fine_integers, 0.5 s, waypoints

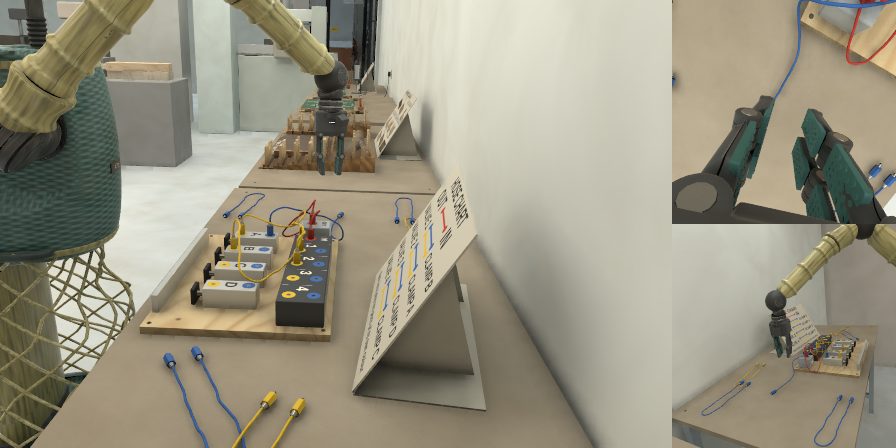R 749 38 167, 1 -10 -100, -99 -13 0, 30. Base. Camera 747 -1374 501, 2 94 -33, 100 -1 3
74869,3802,16697,23119,-20211,1107,3002,0,0,0

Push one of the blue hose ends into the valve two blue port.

77135,9028,8699,18628,-24553,589,5605,4,3,-1
